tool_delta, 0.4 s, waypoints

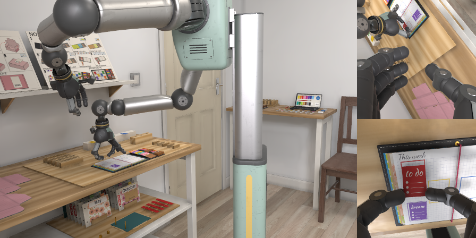R -343 454 1505, 2 100 9, 63 -8 78, 24, tips 0 -23 129, 23 93 136, 0 18 130, -23 92 138. L -368 180 1230, 7 79 61, 5 60 -80, 22, tips 0 21 145, 23 -19 146, 0 -19 146, -23 -19 147. Base. Camera 1300, -1 19 98, 100 3 0

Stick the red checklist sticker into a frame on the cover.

R501502501500500500485t500501500i500501500m500498499r500504497 L500500500500500500501t500499500i500500500m500499500r500500500 B500500500
